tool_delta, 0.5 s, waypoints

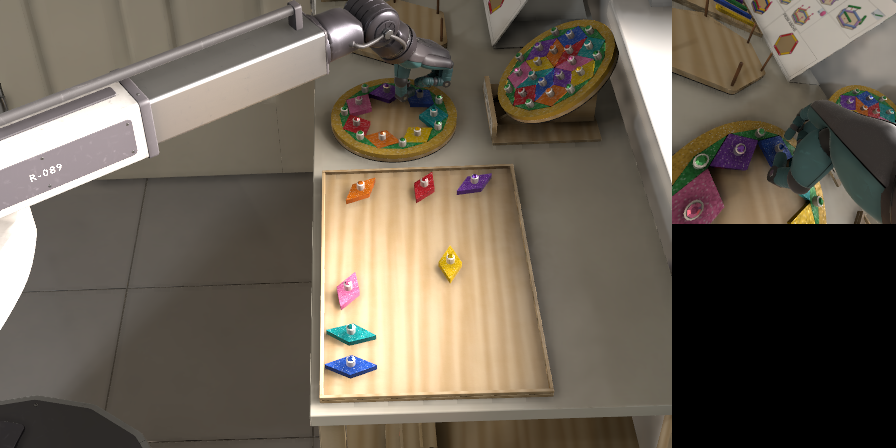R 92 1130 1520, 1 100 0, 80 -1 60, 7, tips 18 29 104, 18 66 105, 6 35 82, -8 30 74, -18 31 66. Camera 1154, -3 68 73, 100 4 0

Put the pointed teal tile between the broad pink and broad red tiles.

R378358485501500476501i500500500m500501504r500501504l500501504
